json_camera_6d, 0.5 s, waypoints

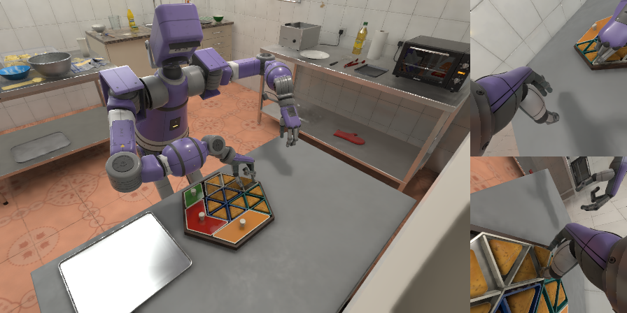R 48 97 980, 27 92 28, 77 -38 50, 27, tips 15 18 125, 16 76 125, 6 45 66, -10 42 59. L 215 -73 1059, -2 79 62, -35 -58 73, 50, tips 15 -15 125, 24 -79 126, 7 -79 125, -10 -40 66. Base. Camera 1602, 2 -79 -62
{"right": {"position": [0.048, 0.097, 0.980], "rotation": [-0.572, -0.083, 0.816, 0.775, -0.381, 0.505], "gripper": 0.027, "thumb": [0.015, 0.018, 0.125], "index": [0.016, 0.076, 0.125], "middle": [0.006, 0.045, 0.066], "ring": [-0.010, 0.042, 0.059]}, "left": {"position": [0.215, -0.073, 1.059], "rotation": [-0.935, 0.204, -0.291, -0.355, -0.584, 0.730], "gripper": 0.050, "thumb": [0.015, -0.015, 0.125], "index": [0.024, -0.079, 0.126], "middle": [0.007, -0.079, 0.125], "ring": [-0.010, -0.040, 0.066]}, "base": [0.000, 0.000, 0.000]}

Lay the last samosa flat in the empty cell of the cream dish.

{"right": {"position": [0.048, 0.097, 0.980], "rotation": [-0.572, -0.083, 0.816, 0.775, -0.381, 0.504], "gripper": 0.027, "thumb": [0.015, 0.017, 0.125], "index": [0.016, 0.077, 0.125], "middle": [0.006, 0.044, 0.067], "ring": [-0.010, 0.042, 0.059]}, "left": {"position": [0.214, -0.073, 1.059], "rotation": [-0.935, 0.204, -0.291, -0.355, -0.584, 0.730], "gripper": 0.049, "thumb": [0.015, -0.014, 0.125], "index": [0.024, -0.079, 0.126], "middle": [0.006, -0.079, 0.125], "ring": [-0.010, -0.041, 0.065]}, "base": [0.000, 0.000, 0.000]}
